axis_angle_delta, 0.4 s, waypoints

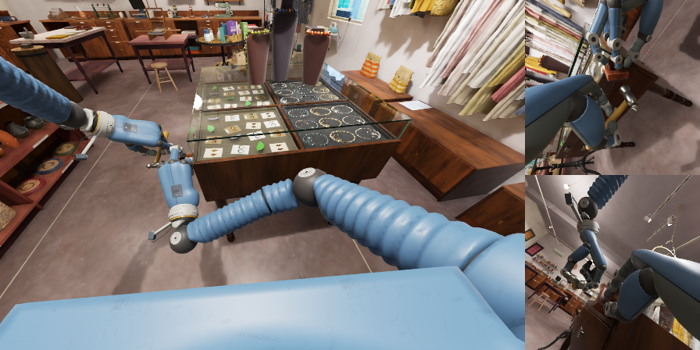R 659 286 20, 94 8 -34, 33 13 93, 27, tips 27 44 197, 41 78 198, 11 114 199, -19 69 90. L 778 419 -2, 48 5 -88, -13 99 -2, 4, tips 30 -54 176, 33 -94 178, 11 -72 101, -18 -69 90. Camera 102 1 512, 70 -6 -72, -8 -100 1

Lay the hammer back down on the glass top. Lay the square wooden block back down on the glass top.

right position: 0.1 0.7 0.6; rotation: -0.68 -0.32 -0.66 0.5; gripper: 1.1; thumb: -0.4 2.2 -0.6; index: 0.0 0.0 0.0; middle: 0.0 -1.9 -0.7; ring: 0.0 0.0 0.0
left position: 0.7 0.1 1.3; rotation: 0.95 0.06 0.32 0.4; gripper: 0.0; thumb: 0.3 -1.6 -0.7; index: 0.2 1.5 -0.7; ring: 0.0 0.0 0.0
